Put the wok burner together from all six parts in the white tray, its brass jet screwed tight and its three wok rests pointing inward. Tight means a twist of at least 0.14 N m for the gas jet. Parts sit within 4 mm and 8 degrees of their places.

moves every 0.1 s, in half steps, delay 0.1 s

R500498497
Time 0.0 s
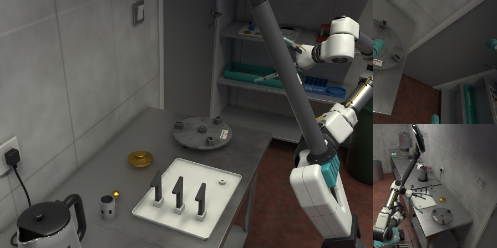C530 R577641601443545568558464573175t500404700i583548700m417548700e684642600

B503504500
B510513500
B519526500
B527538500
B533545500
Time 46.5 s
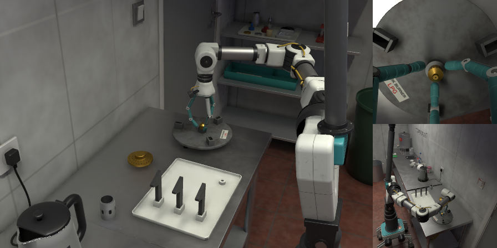C530 R518711610500600500450500586037t500476700i522513700m478512700e607641620

R502498499500364500500e500502500
R502498499500370500500t500503500i497498500m503498500
R500496497500406500500t500506500i495497500m505497500
R500496497500446500500m505497500
Rt500506500i495497500m505497500
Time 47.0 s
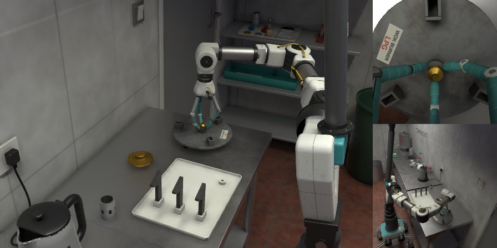C530 R518711611500600500402500522027t500481700i517510700m483510700e607641620

Rt500506500i495497500m505497500
Rt500506500i495497500m505497500
Rt500504498i496497498m506497498
Rt500510496i487492495m514492494
R500498497500508500500t500517493i479488491m522487490
R502498496500546500500t500519493i477487490m524487489
R502498496500590500500e497496500
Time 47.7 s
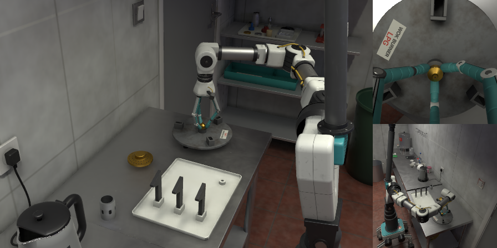C530 R518712611500600500402500522019t500485699i514508699m486508700e607642620

R500496497500622500500t500517494
R499496496500634500500m522486490
R499496496500638500500i477488490
R499496496500638500500
R500496497500638500500e497498500
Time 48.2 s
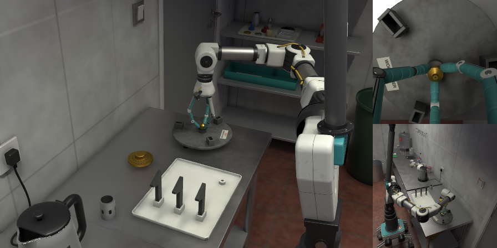C530 R518712610500600500458500591019t500485699i514508699m486508700e607641620

R500496497500638500500
R500496497500638500500
R500496497500638500500
R500496497500638500500e497498500
R500496497502638499500
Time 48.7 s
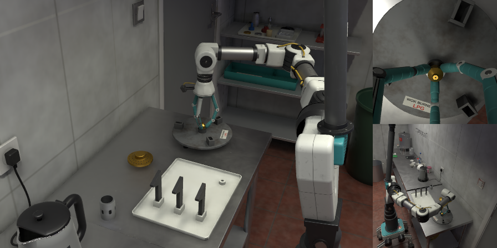C530 R518712611500600499557500582019t500485699i514508699m486508700e607641620

R500496497502638499500
R500496497500638500500
R502496499501638502500e500500500
R502496499500638500500
R502496499500638500500i476489490
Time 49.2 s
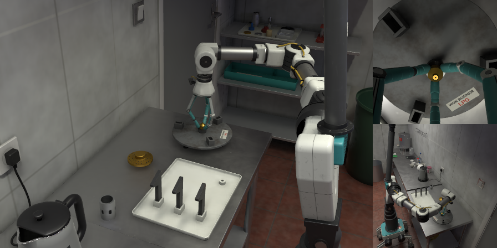C530 R518712611500600500600500493019t500485699i514508699m486508700e607640620

R502496499500638500500e497498500
R503496498500638500500t500515495i478490491m520487491
R502496496502638499500t500517494i476489490m523486490
R502496496500638500500
R502496496500638500500e497498500
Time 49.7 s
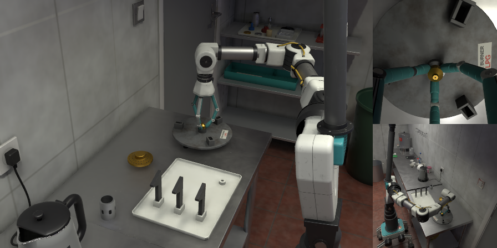C530 R518712611500600500544500410019t500485699i514508699m486508700e607640620

R502496496500638500500
R502496496500638500500
R502496496500638500500
R502496496500638500500e497498500
R502496496500638500500
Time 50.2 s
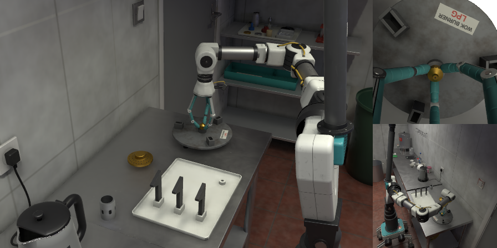C530 R518712611500600500445500417019t500485699i514509699m486508700e607640620

R502496496500630500500t500512496i482491493m518490493
R500496497500594500500t500504499i494497498m506497498
R500496497500554500500t500499500i501500500m499500500
Rt500499500i501501500m499500500
Rt500499500i501501500m498500500
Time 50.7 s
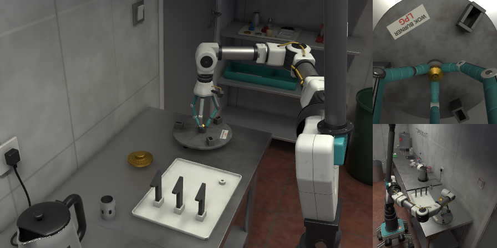C530 R518712611500600500403500475022t500483699i516509700m484509700e607640620

Rt500498500i501502500m498501500
Rt500495500i504503500m495503500
Rt500493500i505503500m495503500
hold
hold
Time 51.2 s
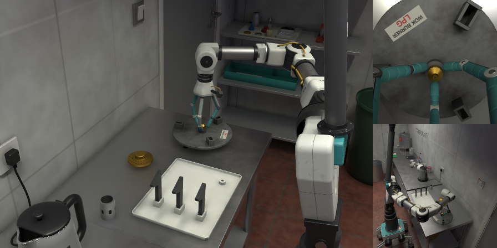C530 R518712611500600500403500476035t500477699i520512700m479512700e607640620

R500498497500454500500
R500498497500408500500e497498500
R500498497500372500500
R500496497500364500500
R500496497500362500500
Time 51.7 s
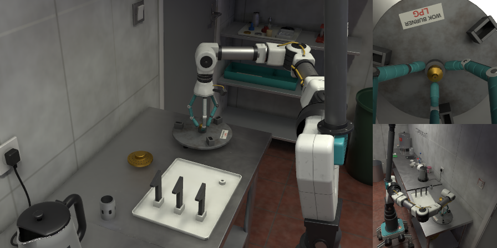C530 R518712611500600499428500430037t500475699i521513700m478512700e607640620

R499498498501362502500e500502500
R499496498501362502500
R500496497501362502500
R500496497500362500500
R500498497500362500500e500500500
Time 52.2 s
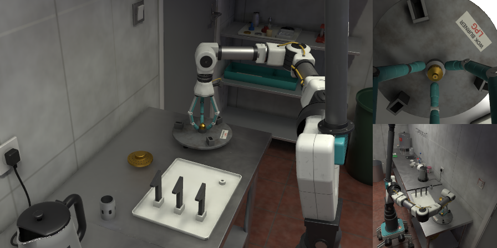C530 R518712611500600500524500403037t500475699i521513700m478512700e607640620

R500498497500362500500
R500496497501362502500
R499498496501362502500
R502498496501362502500
R502496496500362500500e503500500
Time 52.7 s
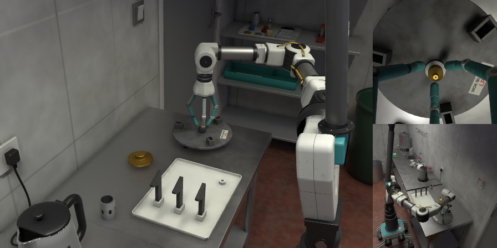C530 R518712611500600500596500471037t500475699i521513700m478512700e607641620

R502496496500362500500
R500496497500362500500
R500498497500362500500
R502498496500364500500
R502496496500364500500e503502500
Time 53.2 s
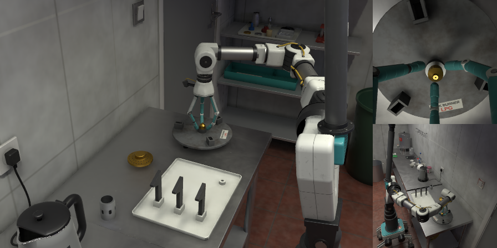C530 R518712611500600500573500568037t500475699i521513700m478512700e607641620

R502496496500362500500
R503496498500362500500
R503498498500362500500e500500500
R503498498500362500500
R500496497500362500500
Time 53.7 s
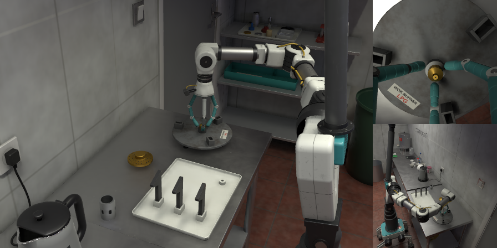C530 R518712610500600500478500598037t500475699i521513700m478512700e607641620

R500496497500362500500
R502498499500362500500e500502500
R502498499500370500500t500502500i497498500m504499500
R502496499500406500500t500505500i496497500m506497500
R502496496500446500500i496497500
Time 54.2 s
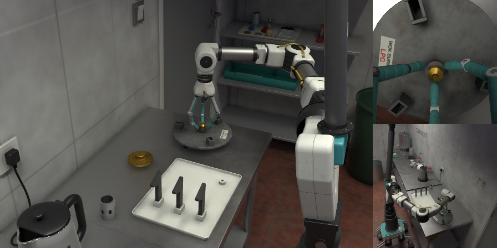C530 R518712611500600500406500533034t500476699i520512700m480512700e607641620

R500498497t500505500i495497500m505497500
Rt500505500i495497500m505497500
Rt500505500i495497500m501499499
Rt500505500i500500499
Rt500506498i491495496m510494496
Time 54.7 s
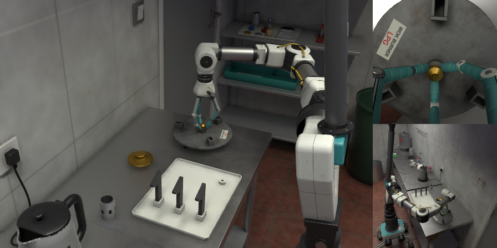C530 R518712611500600500402500518022t500484700i515509700m484509700e607641620

R502498499500508500500t500510496i484491494m518490494
R500498497500546500500t500511495i482490493m519489493
R502496496500590500500i483491494m518490494
R502496496500624500500t500511496i482492494e500498500
R502496496500636500500
R499496496500638500500t500512496i481492493m518489493
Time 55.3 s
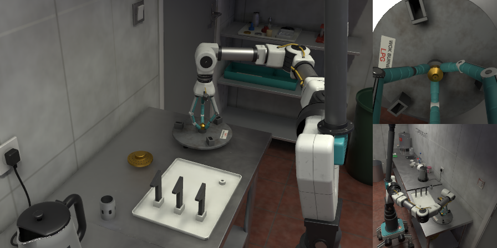C530 R518712611500600500425500566019t500485698i515508699m486508700e607641620

R499496496500638500500t500513496i478490492m520488492
R500496497500638500500t500515495i476489491m523486491e497496500
R500496497500638500500t500516495i475488490m524486490
R500496497500638500500
R500496497500638500500
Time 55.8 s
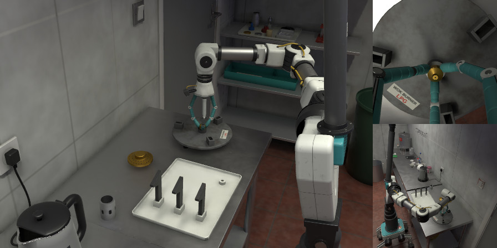C530 R518712610500600500519500598019t500485698i514508699m486508700e607641620

R500496497502638499500
R500496497502638499500e497496500
R500496497500638500500
R500496497501638502500
R502498499501638502500
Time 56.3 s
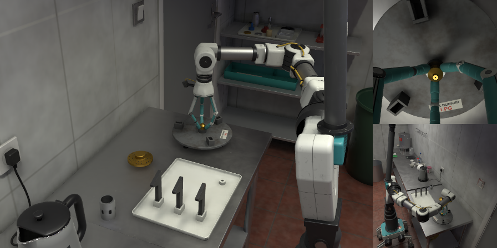C530 R518712611500600500594500534019t500485699i515508699m486508700e607640620

R500496497500638500500t500514495i477491491m522488491e497498500
R502496499500638500500t500516494i475490490m524486490
R502496499500638500500
R502496496500638500500t500513496i478491492m521488492
R502496496500638500500t500515495i476490491m523487491
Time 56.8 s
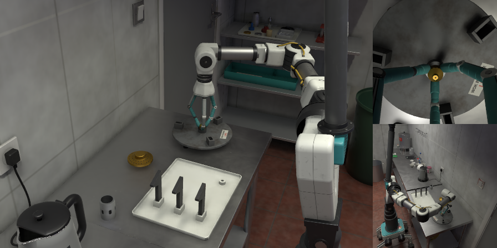C530 R518712611500600500577500436019t500485698i514508699m486508700e607640620

R502496496500638500500i475489490m524486490e497496500
R502496496502638499500t500516494
R502496496502638499500i475490490m524487490
R502496496500638500500
R502496496500638500500
